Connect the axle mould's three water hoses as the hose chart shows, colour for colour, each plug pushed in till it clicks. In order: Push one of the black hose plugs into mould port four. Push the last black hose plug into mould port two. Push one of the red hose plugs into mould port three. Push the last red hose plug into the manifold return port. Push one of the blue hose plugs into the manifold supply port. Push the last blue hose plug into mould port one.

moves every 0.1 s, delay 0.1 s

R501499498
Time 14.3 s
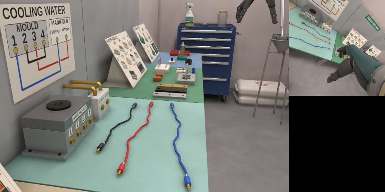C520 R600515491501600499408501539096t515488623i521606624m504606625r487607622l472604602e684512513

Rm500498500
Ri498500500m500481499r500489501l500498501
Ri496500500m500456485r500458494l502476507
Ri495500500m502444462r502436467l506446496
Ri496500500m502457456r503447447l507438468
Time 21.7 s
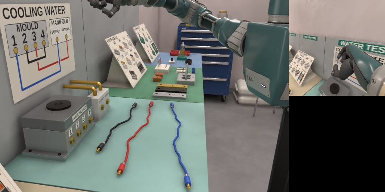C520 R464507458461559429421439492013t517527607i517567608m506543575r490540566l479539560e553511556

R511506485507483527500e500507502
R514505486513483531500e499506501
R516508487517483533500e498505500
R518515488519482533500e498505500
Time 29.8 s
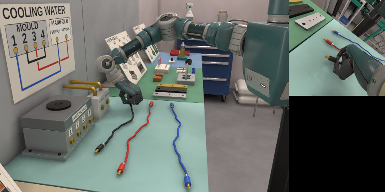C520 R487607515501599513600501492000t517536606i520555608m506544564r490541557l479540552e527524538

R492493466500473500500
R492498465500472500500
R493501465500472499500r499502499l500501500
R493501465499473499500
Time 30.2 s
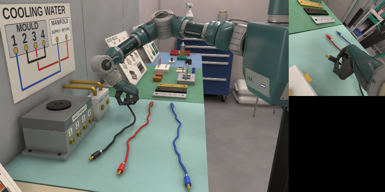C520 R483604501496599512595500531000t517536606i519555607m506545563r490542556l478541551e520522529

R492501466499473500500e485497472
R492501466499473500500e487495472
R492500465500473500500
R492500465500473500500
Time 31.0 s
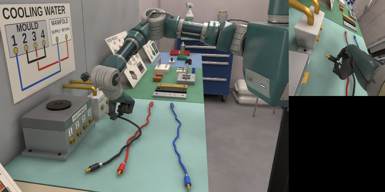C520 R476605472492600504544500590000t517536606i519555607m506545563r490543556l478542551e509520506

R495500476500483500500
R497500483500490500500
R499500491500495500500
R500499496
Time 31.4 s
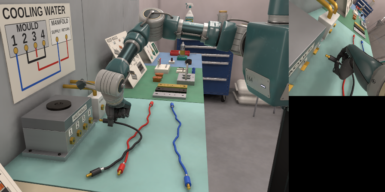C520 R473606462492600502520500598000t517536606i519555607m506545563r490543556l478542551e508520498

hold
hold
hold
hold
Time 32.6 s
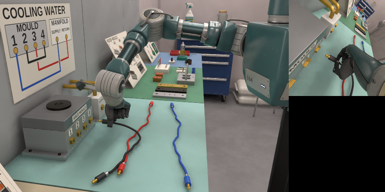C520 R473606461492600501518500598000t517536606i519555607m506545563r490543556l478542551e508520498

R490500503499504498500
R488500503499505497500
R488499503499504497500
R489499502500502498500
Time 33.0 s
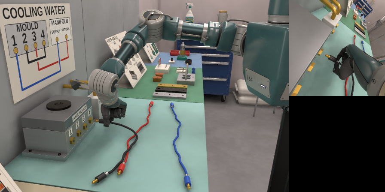C520 R469606462494600501523501597000t517536606i519555607m506545563r490543556l478542551e507521497

R490499501
R491499501
R491499501
R490499501
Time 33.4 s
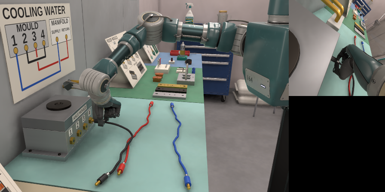C520 R465606463497600501525500597000t517536606i519555608m506545563r490543556l478542551e507522495

R489500501
R488499501
R486498501
R489498501
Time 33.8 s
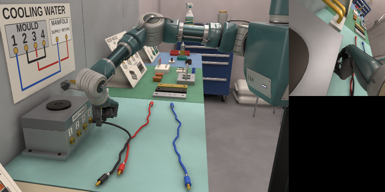C520 R462606464497600501525500597000t516537605i519556608m506545563r490543556l478542551e507524494

hold
hold
R496499501
R501499501
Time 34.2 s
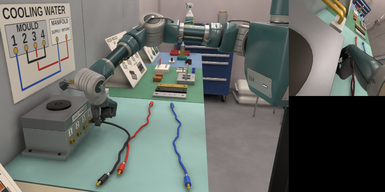C520 R462606463497600501525500597000t516538605i518556609m506545563r490543556l478542551e506524493

R504499501
R506498500
R506498499
Rt502511495i503487493
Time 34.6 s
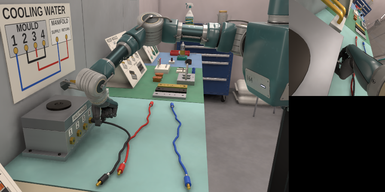C520 R462606464496600501525500597000t517537605i519556608m506545563r490543556l478542551e506523495

Rt502512494i503486492
Rt502513493i503486491
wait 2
R502499500t502512494i503488492m500500501r500500501
R500499500t501506497i501495495m500499505r500499502l501498502
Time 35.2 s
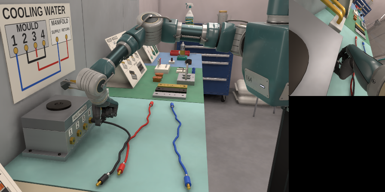C520 R463606464496600501525500597000t517537605i519555608m506545563r490543556l478542551e507523495

R500496500t501498500i500503498m500499508r500499505l501498506
R501491500t501498501i500504499m500499510r500498505l501498507
R504484498t501492501i499509499m500500507r500499504l500499505
R506480494500498501500t500490502i498511500l500499504
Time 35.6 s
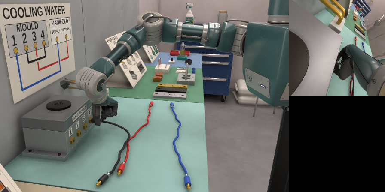C520 R463605464497600501525500597001t517534606i518558607m506543570r490542560l479540556e507522495

R510481483500490503500t500492501i499507500r500500502l500500502e502483497
R512483472501481505500t500498500r500500502
R512490462501476506500t500501499r500500502l501500500
R510497457501474506500r500500502
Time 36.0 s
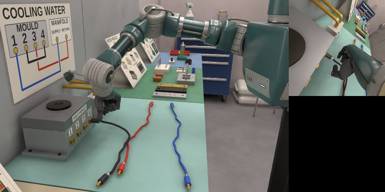C520 R466597458492600500511501599014t518526607i517567607m506543574r490541563l478539559e508515494

R509501455500473507500
R510501455499473507500r500499501
R511500456498473507500r500499501e498505488
R510500456497473506500e498508490
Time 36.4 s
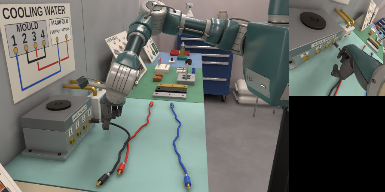C520 R469596439484599496472500596013t518527606i517567607m506543574r490541565l479539559e508512486

R509502456496474506500
R509503456496474506500
R510505456496473506500
R510510457495473505500e497517495
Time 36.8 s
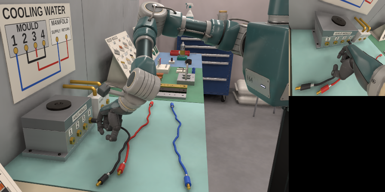C520 R472597420479596483438500578013t518527606i517567607m506543574r490540566l479539559e507514481

R509515461495475504500e496523498
R507518467495478503500e497520498
R505517475496484503500
R504514483498491501500
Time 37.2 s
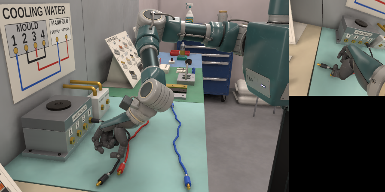C520 R476603403482594470414500551013t518527606i517567607m506543574r490540566l479539559e506520478

R503507491
hold
hold
hold
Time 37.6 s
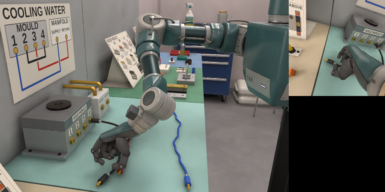C520 R477606398484593467410500544013t518527606i517567607m506543574r490540566l479539559e506523476

hold
hold
R500506499
R499513499
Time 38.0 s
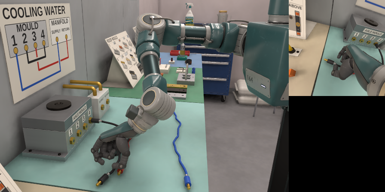C520 R477606399484593467410500544013t518527606i517567607m506543574r490540566l479539559e506523477

R498518499
R498518499
R500516499
R501512499
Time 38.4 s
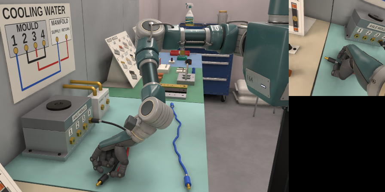C520 R476614398484593467410501544013t518527606i517567607m506543574r490540566l479539559e506528475

R501507500
R501505500
R501505500500500500500i500499501
Rt499500501
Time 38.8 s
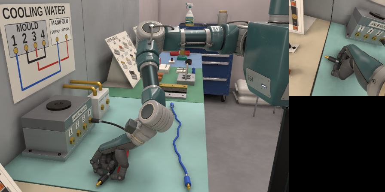C520 R476615398484593466410500544012t518527605i518567607m506543574r490540566l479539559e506530475

Rt499501500i500499500
Rt499504499i500497499m500500498r500500498l500500498
R501503500t500505499i501495499m500500497r500500497
R501501500t500505499m500500497l501500497
Rt500506499i501494499m500500497r500500497
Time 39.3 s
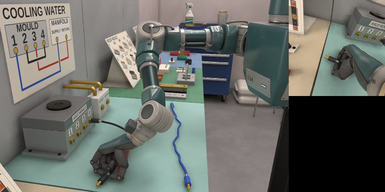C520 R476615398484593466410500544009t518530604i518564606m506543572r490540564l479539558e506530475

R502500500t500506499i500495499m500500497r500500497l501501497
Rt500506499i500495499m500500497
Rt500505499i500496499m500500497r500500497l500500498
Rt499503500i500498500m500500497r500501497l500500498
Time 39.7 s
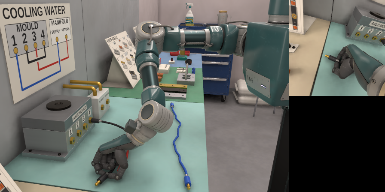C520 R476615398484593466410501544001t519536604i518559605m506543569r490540561l479540555e506530475

Rt499501501i500499501m500500497l500500498
Rl500501498
Rt500502500i501497500m500501498r500501499
R501496501500501500500t500505498i501495498l500501499
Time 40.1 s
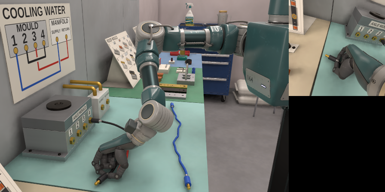C520 R476615398484593466410500544000t518537605i518559606m506543565r490541558l479540552e506529475

R500489503500503500500t500509496i501492496r500501499
R499482506500509500500i501492496m500501499l500501499
R498478511501517500500t501505498i501496498r499501499
R497480517501524500500
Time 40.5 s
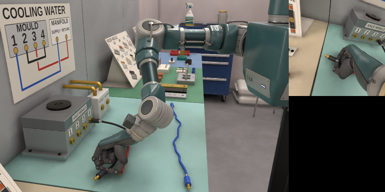C520 R476611400482593467413501549000t518538605i518558607m506545564r490542557l478541552e506527476

R494485522501527500500i501495498r500501499
R493492527501528499500t501507496i501493497r500501499
R493497529501529499500t500508495i501492496
R493501529501529499500t501510495i502491496
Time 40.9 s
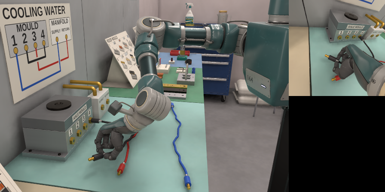C520 R473605410472593477437500578000t518537606i519558607m506545563r490543556l478542551e506526475

R493502529500528499500t500506497i501494497m500500499
R493502529500528499500t501505498i501495498
R492501529501528499500t500505498
R492501528501528499500
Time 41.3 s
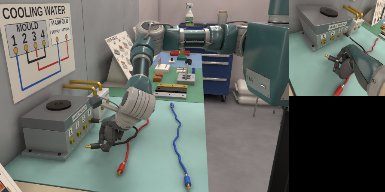C520 R469606423467594490474501597000t518537606i519558607m506545562r490543556l478542551e506529476

R493502527500527499500
R495502524500522499500
R496501519500514499500
R498500512500508499500
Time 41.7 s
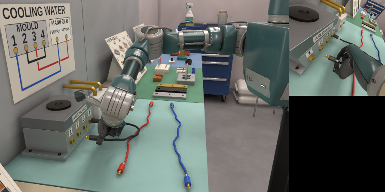C520 R466606435467594503511500599000t518537606i519558607m506545562r490543556l478542551e505533478

hold
hold
hold
hold
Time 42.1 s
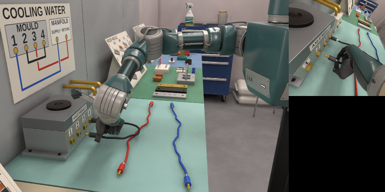C520 R465607438469595506519500598000t518537606i519558607m506545562r490543556l478542551e505533480

hold
R495497499500500499500
R490495499499500497500
R488496500499501497500
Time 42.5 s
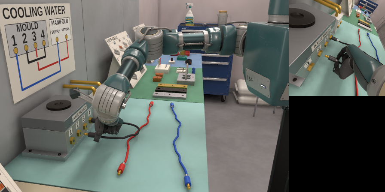C520 R463606438470595506519500598000t518537606i519558607m506545562r490543556l478542551e505533479

R489498501
R490499501
R491499501
R489499502t501507497i501493497
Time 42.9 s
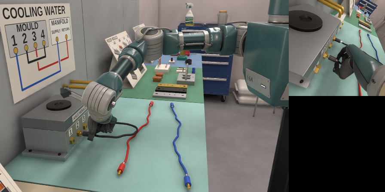C520 R459606438472596505519500598000t517537606i519558607m506545562r490543556l478542551e505533477

R489499502t501509496i501492496
R487498502t502510495i502490495
R485498503t502511494i502489494
R488499503t502512493i502487493
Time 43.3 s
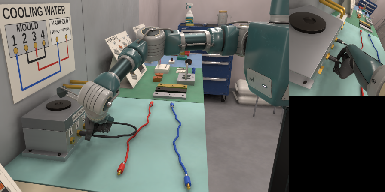C520 R457606438473596505519500598000t517538606i518559607m506545562r490543556l478542551e506534476

hold
hold
R494498502t503512493
R498498501
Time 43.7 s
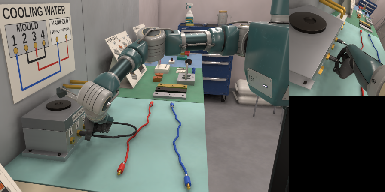C520 R457606438472596505519500598000t517539605i518559607m506545562r490543556l478542551e506534476

R502498500
R504498500
R504498500
hold
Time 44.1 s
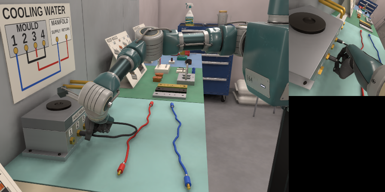C520 R457606439472596505519501598000t517539606i518558607m506545562r490543556l478542551e505534477

Rt502509495i502491495
R503499499t502510495i502490495
Rt502511494i502488494
Rt502513493i502487493
hold
R501499499t501509495i502491495m500499503r500499502l500499501
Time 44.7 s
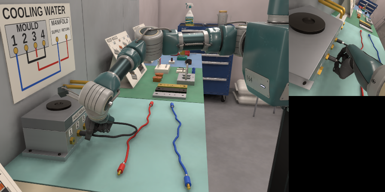C520 R457606439472596505519500598000t518538606i518557608m506545562r490543556l478542551e505533477

R500499500t500501498i500498498m500498507r500499504l500499503
R500496500t500495501i500503500m500500508r500497507l501497506
R500491499t500496500m500500509r500498508l501498507
R504485498t500491500i499508500m500500506
R508483497500497500500t500491501i499509500
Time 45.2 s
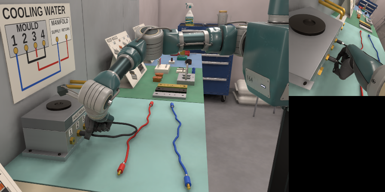C520 R457604439472596505519500598002t517535606i518560608m506544570r490540563l479539556e506532477

R511483494501489501500t500494501i499506500l500500501
R514486490501481501500t500498500r500500501
R516490487500476501500i500499500
R517494485500474502500
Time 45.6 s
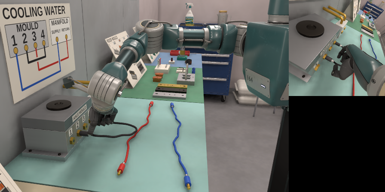C520 R460598437470596503509500600013t517527607i517568608m506543574r490540565l479539559e505527481

R517498484500473502500
R517500483500473501500
R517501484500473501500
R517502484499473502500
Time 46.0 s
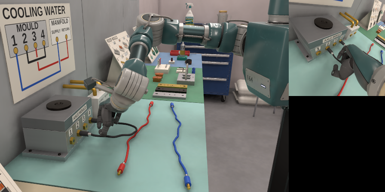C520 R468596430470595489466500594013t517527606i517567608m506543574r490540566l478539559e506522486

R517503483499473502500
R516503483499474501500
R516505484499474501500
R516507485499473501500
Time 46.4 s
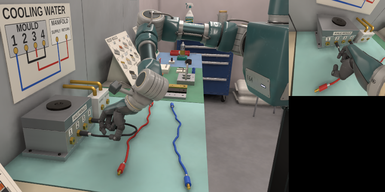C520 R474597422475594477433500574013t517527606i517567608m506543574r490540566l478539559e506520490

R516509485499473501500
R515510485499473501500
R513511487499475501500
R512512488499477500500e501502511
